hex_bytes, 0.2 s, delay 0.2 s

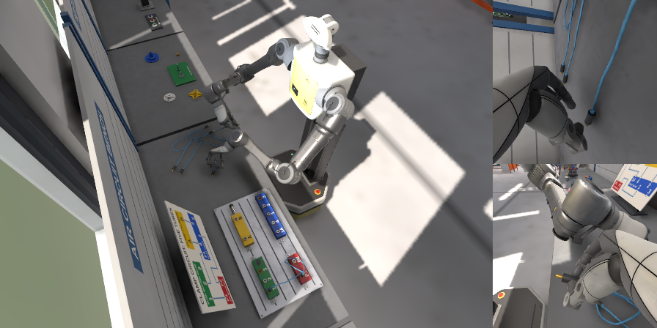R -67 1286 1105, 55 84 3, 6 -1 -100, 1, tips 18 39 122, 19 63 123, 7 49 67, -11 47 60. L -178 1366 859, -21 71 -67, 95 0 -30, 14, tips 16 -29 122, 18 -73 124, 7 -47 80, -11 -43 71. Base. Camera 1406, 0 84 54, 100 0 0

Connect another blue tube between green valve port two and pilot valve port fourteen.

800800800800800800FFF8008008008008008008008008008008008008357F6881800800800DC9800800800800800800800800800800800800800800800
